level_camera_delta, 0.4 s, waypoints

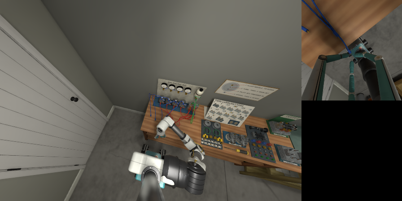R 86 1107 221, -3 100 -6, 12 -6 -99, 24, tips 0 -18 199, 16 9 200, -15 9 199. Base. Camera 1183, 0 86 51, 100 0 0

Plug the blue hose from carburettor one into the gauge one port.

R494539513536508488503t500499500i502501500m498501500 B500500500
